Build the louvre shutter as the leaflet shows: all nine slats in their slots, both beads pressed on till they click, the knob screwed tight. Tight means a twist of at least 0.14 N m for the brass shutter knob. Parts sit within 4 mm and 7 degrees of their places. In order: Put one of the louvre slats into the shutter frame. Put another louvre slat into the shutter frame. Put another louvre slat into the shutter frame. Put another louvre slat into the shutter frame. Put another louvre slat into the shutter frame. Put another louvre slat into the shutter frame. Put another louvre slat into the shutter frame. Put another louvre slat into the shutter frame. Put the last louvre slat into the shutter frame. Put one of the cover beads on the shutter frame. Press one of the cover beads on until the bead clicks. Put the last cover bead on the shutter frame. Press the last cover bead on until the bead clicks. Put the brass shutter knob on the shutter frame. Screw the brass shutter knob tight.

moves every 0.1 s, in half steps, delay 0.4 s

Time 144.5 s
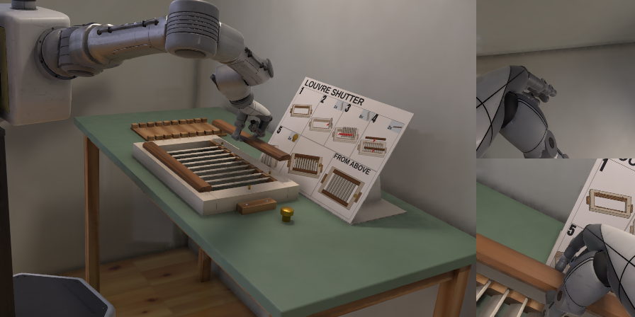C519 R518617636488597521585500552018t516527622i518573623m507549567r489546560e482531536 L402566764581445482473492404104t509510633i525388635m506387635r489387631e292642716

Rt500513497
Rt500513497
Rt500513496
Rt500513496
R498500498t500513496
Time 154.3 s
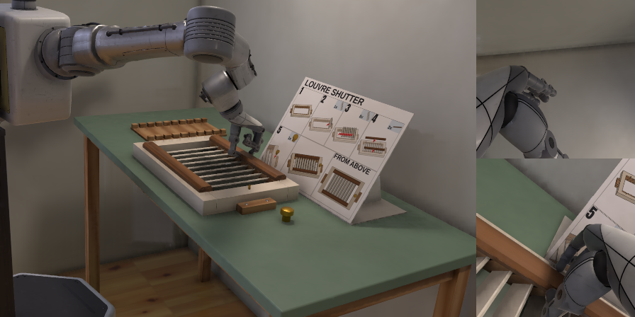C519 R517629635500600500585500552016t516529622i517574623m507548568r489546560e490534546 L402566764581445482473492404104t509510633i525388635m506387635r489387631e292642716

Ri500501500
R498498498t500499500
R498482498t500498500i500501500
R498456500i500501500
R498434500t499493500i499505500m500499503r500499503
R498424498t499493500i499506500m500499506r500499506
R498438500t499494500m500499506r500499506
R498468500m500500507r500499506
Rm500500506r500499505
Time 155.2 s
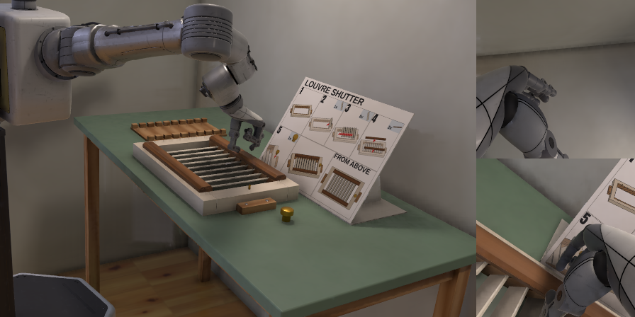C519 R517623635500600500585500552019t516527622i517576623m507549568r489546560e489533544 L402566764581445482473492404104t509510633i525388635m506387635r489387631e292642716

Rm500500505r500499504
Rm500500503
hold
Ri500500501m500500501
Rt499498503i500504505m500500505
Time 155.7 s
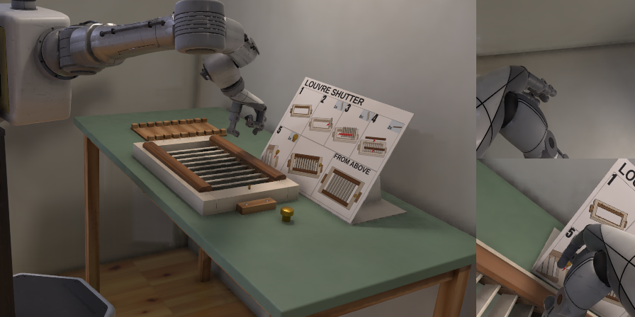C519 R517613635500600500585500552028t515520622i517582623m507547578r489544569e485530541 L402566764581445482473492404104t509510633i525388635m506387635r489387631e292642716

Rt498490509i502514511m499505524
Rt495479511i504523511m498529547r500500501
Rt495476508i508521507m498556548
Rt497480502i506515501m499553531
Ri505507499m503538508
Rm502517500
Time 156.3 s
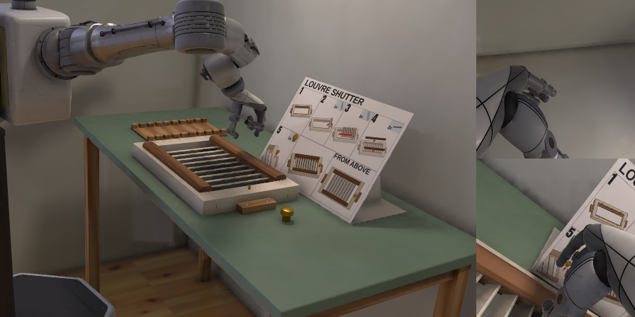C519 R517613635500600500585500552040t513514629i517592632m507548595r489544571e485530541 L402566764581445482473492404104t509510633i525388635m506387635r489387631e292642716

hold
R499498496500502500500t500503501i501497501m501498500
R507500474500512502500t501507501i500493501m500492500
R514500450500522502500t502510501i500490501m500489500
R519500435498530502500t502510500i500489500m500489500
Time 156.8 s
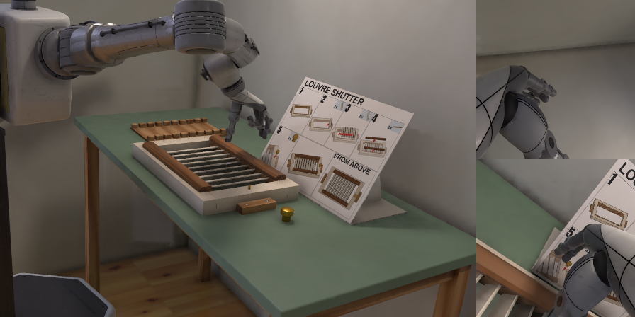C519 R517613635500600500585500552104t509490633i525612635m506611635r489544572e485530541 L402566764581445482473492404104t509510633i525388635m506387635r489387631e292642716

R520500430498534502500t501509499i500490499m500489500
R522502430498536502500t501509500i500491500m500489500
R522502430498536502500t502509500i500491500m500489500
R520500430498536502500t502510500i500490500m500489500
R520500428498536502500t502510500i500490500m500495500
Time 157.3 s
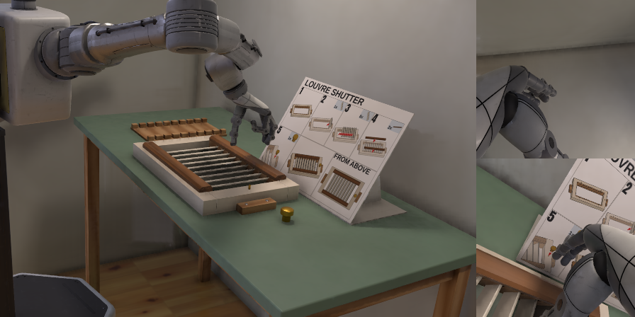C519 R520614624498600500593502537081t511502634i526599636m507599635r489544572e482529536 L402566763581444481473492404104t509510633i525388635m506387635r489387631e292642716

R520500428498536500500t501503500i500496500m500496500
R520502428498536500500t500503500i500497500
R522502428498536500500t499500500
R522500428498536500500t500507499i500495499m500496499r500500498
R520500430498536500500t500502500i500499500m500499500r500499500
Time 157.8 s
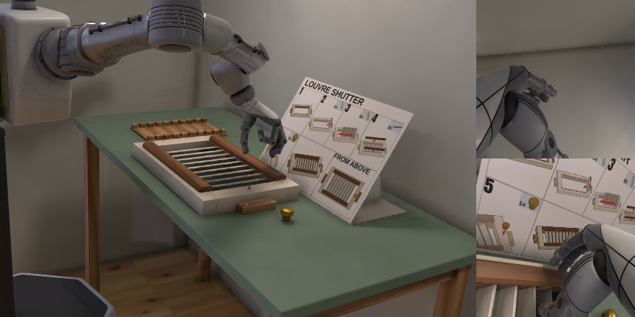C519 R526615605496600501600504504052t513516634i525584636m507585635r489544572e475528530 L402566764581445481473492404104t509510633i525388635m506387635r489387631e292642716

R520502430498536498500t500505500i500498500m500498500e490504490
R520502428498536498500t500499500i500502500m500502500r500500501
R520500428498536498500t500499500i500501500
R520502428498536498500
R520504430497536496500
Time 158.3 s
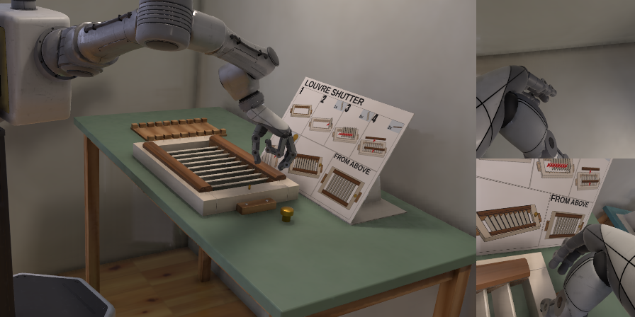C519 R532615587495600501596505472045t514520634i525581635m507581635r489543571e469526526 L402566764581445481473492404104t509510633i525388635m506387635r489387631e292642716

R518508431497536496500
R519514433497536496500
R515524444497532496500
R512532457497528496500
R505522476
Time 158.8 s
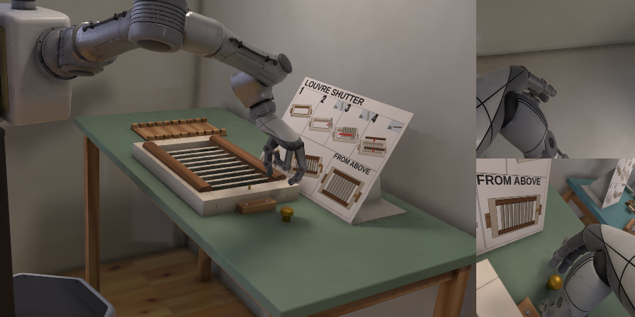C519 R539617568497600501581503442047t513519634i525582635m507583635r489544572e467527524 L402566764581445482473492404104t509510633i525388635m506387635r489387631e292642716

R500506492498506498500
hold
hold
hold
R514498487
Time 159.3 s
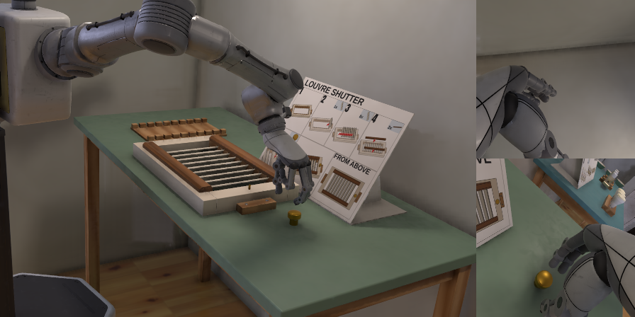C519 R543623557499600500566501425047t513519634i525582635m507583635r489544572e470528525 L402566764581445482473492404104t509510633i525388635m506387635r489387631e292642716

R527498472
R535496462
R535496460
R532496465
R523496473
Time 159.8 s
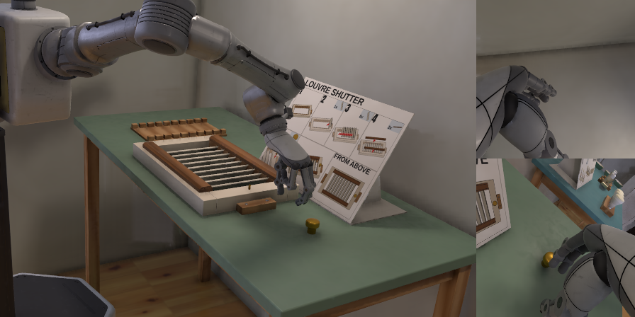C519 R544623555500600500566500425047t513519634i525582635m507583635r489544572e470528526 L402566764581445482473492404104t509510633i525388635m506387635r489387631e292642716

R511496485
hold
hold
hold
R510498488
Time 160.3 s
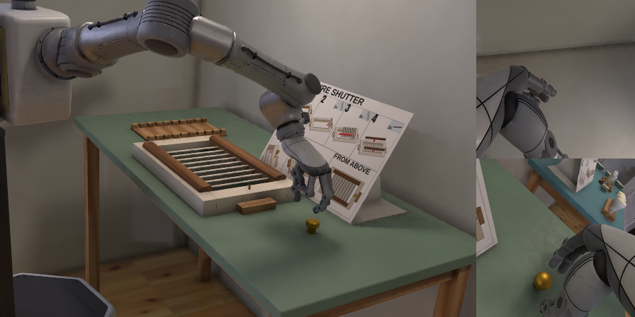C519 R553623546499600500566500425047t513519634i525582635m507583635r489544572e471528526 L402566763581445482473492404104t509510633i525388635m506387635r489387631e292642716

R520498478
R515498483
hold
hold
hold
hold
